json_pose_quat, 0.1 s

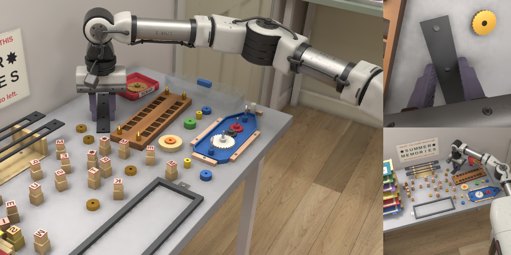R 853 283 12, 1 1 -100, 63 77 1, 30. Camera 60 888 602, 55 -65 -53, -74 -67 5
{"arm": {"position": [0.853, 0.283, 0.012], "rotation": [0.002, 0.337, 0.942, 0.003], "gripper": 0.030}}

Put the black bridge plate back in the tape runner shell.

{"arm": {"position": [0.853, 0.283, 0.016], "rotation": [0.001, 0.336, 0.942, 0.004], "gripper": 0.025}}
